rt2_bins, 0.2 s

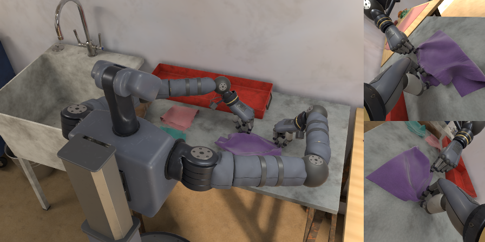R 535 -349 16, 0 0 -100, 10 100 0, 0, tips 17 41 123, 21 54 125, 7 45 63, -10 43 56, -22 42 51. L 542 -184 15, 0 -6 -100, 10 99 -6, 4, tips 15 -35 123, 16 -64 125, 6 -44 70, -10 -41 62, -21 -40 57. Base. Camera -538 -555 1141, 62 39 -68, 48 -88 -6

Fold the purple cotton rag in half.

0 128 128 128 128 128 128 255 128 128 128 128 128 128 128 128 128 128 128 128 128 128 128 128 129 128 128 128 128 200 127 132 129 128 128 128 128 128 128 128 128 129 128 128 128 128 128 128
